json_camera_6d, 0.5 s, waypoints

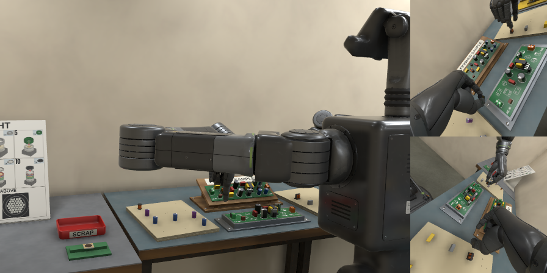R 307 151 1484, -6 98 18, -88 3 -48, 15, tips 15 26 124, 15 68 126, 7 44 74, -10 40 66, -22 39 59. L 62 176 1321, -3 98 22, -8 22 -97, 0, tips 15 -36 124, 16 -56 125, 6 -45 63, -10 -43 56, -22 -42 51. Camera 1301, 6 -98 -19
{"right": {"position": [0.307, 0.151, 1.484], "rotation": [0.473, 0.192, -0.860, -0.879, 0.032, -0.476], "gripper": 0.015, "thumb": [0.015, 0.026, 0.124], "index": [0.015, 0.068, 0.126], "middle": [0.007, 0.044, 0.074], "ring": [-0.010, 0.040, 0.066], "little": [-0.022, 0.039, 0.059]}, "left": {"position": [0.062, 0.176, 1.321], "rotation": [0.996, 0.046, -0.072, -0.080, 0.216, -0.973], "gripper": 0.000, "thumb": [0.015, -0.036, 0.124], "index": [0.016, -0.056, 0.125], "middle": [0.006, -0.045, 0.063], "ring": [-0.010, -0.043, 0.056], "little": [-0.022, -0.042, 0.051]}}

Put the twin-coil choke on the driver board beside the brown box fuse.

{"right": {"position": [0.324, 0.159, 1.537], "rotation": [0.505, 0.192, -0.841, -0.861, 0.043, -0.507], "gripper": 0.015, "thumb": [0.015, 0.026, 0.124], "index": [0.015, 0.069, 0.125], "middle": [0.007, 0.044, 0.075], "ring": [-0.010, 0.040, 0.066], "little": [-0.021, 0.039, 0.060]}, "left": {"position": [0.131, 0.190, 1.344], "rotation": [0.994, 0.040, -0.098, -0.104, 0.226, -0.969], "gripper": 0.000, "thumb": [0.017, -0.051, 0.119], "index": [0.019, -0.040, 0.119], "middle": [0.006, -0.045, 0.063], "ring": [-0.011, -0.043, 0.055], "little": [-0.022, -0.042, 0.051]}}
